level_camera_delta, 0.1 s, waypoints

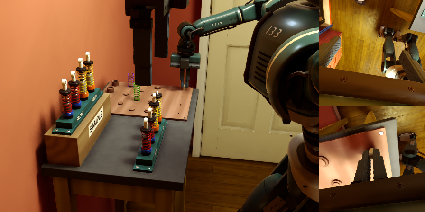R 106 519 1295, 1 100 0, 99 -1 -16, 7. L -6 159 480, 0 100 0, 19 0 98, 110. Base. Camera 547, 1 43 90, 100 -1 0

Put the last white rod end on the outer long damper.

R491452476501499500493 L500500500 B501501500
